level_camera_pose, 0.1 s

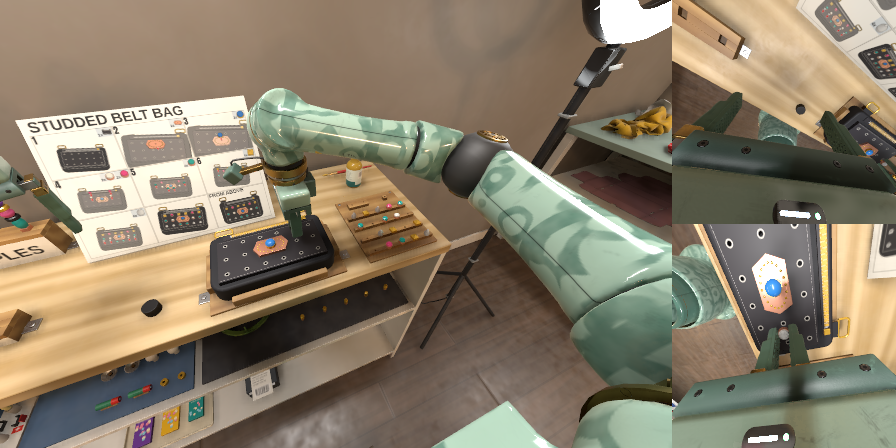R -83 344 345, -1 100 0, -37 0 93, 14. L -455 260 227, 0 100 0, 74 0 67, 110. Base. Camera 1280, 0 70 72, 100 0 0
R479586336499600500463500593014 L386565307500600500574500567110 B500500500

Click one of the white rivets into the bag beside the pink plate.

R479587336499600500463500593007
